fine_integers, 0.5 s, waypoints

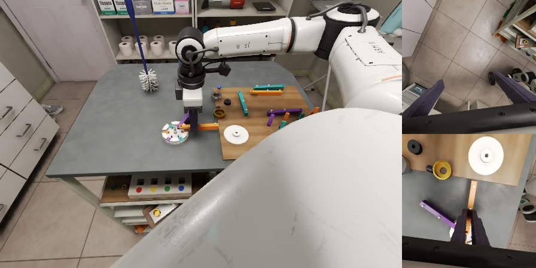R 435 -301 39, 0 0 -100, -77 63 0, 11. L 388 483 222, 0 0 -100, 0 -100 0, 128. Base. Head -42 50. Camera 127 -52 474, 47 -43 -77, -67 -74 0
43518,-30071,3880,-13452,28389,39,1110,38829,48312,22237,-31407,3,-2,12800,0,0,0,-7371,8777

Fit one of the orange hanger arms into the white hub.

43504,-30115,3166,-13404,28389,36,10,38837,48342,22207,-31415,0,0,12800,-17,-3,2,-7353,8776
